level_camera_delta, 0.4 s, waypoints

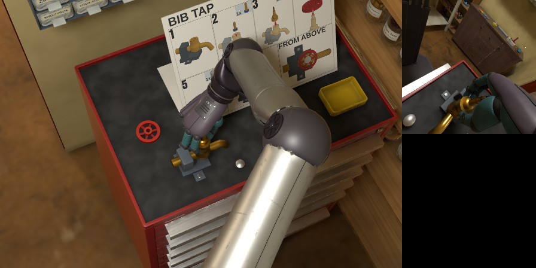R 47 1203 558, 0 100 0, -74 0 -67, 26, tips 16 26 124, 24 68 125, 7 67 125, -10 43 56, -22 42 51. Base. Camera 1300, 3 90 43, 100 -4 0

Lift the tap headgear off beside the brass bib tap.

R501481501500502500485t503520494i499490497m500491497r500500499l500500500 B500500500
